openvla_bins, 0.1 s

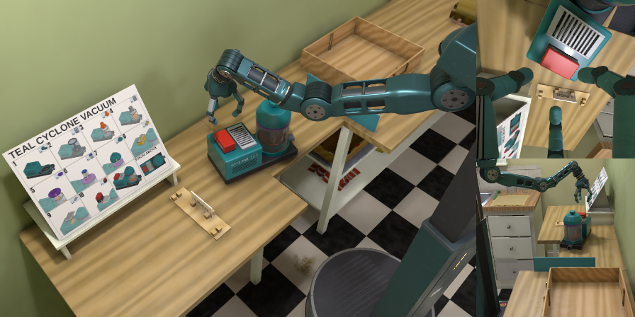R -52 -148 1429, 1 68 73, 48 64 -60, 65, tips 0 -41 152, 35 20 152, -36 21 153. Base. Camera 2096, 0 -66 -75

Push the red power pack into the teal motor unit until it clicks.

128 128 128 128 128 128 113 128 128 128 128 128 128 128 128 128 128 128 128
